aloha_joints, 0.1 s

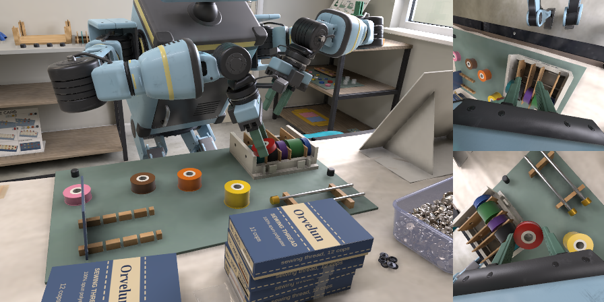R joints 126 31 -82 106 -91 75 22, 525 -35 99, 15 35 -92, 81 -58 -9, 55. L joints 138 45 -89 125 111 -69 71, 400 78 133, -7 -42 -90, 14 89 -43, 31. Torso joints 266. Base. Camera 1150 -496 454, -78 45 -44, 49 87 2
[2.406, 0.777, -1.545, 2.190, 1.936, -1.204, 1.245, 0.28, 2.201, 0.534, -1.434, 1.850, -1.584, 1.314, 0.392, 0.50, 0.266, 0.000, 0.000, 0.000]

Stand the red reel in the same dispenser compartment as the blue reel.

[2.435, 0.676, -1.562, 2.123, 1.956, -1.141, 1.270, 0.28, 2.157, 0.718, -1.377, 2.019, -1.561, 1.212, 0.260, 0.44, 0.263, 0.000, 0.000, 0.000]
